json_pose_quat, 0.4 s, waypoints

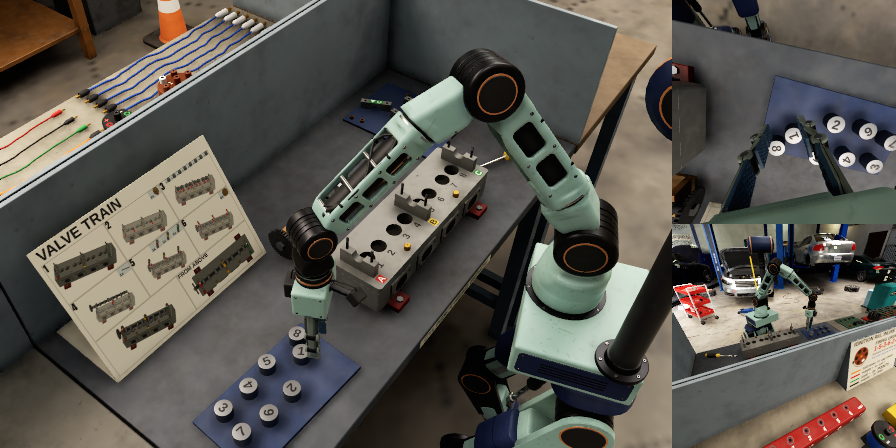R 450 231 73, -1 0 -100, -15 99 0, 46. Base. Camera 168 913 1140, 24 -66 -72, -94 -34 0
{"arm": {"position": [0.450, 0.231, 0.073], "rotation": [0.006, 0.078, -0.997, -0.001], "gripper": 0.046}, "base": [0.000, 0.000, 0.000]}

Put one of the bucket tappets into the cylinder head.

{"arm": {"position": [0.463, 0.237, 0.075], "rotation": [0.005, -0.150, -0.989, 0.001]}}
